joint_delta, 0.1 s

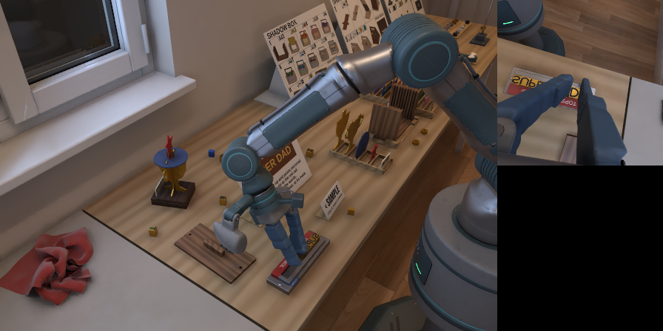R joints -16 40 90 21 77 33, 492 225 67, -49 23 -84, 45 89 -2, 14. Torso joints 34. Base. Camera 472 855 785, 15 -79 -60, -98 -18 -1

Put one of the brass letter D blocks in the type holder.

R504501507506489487486 B500500500
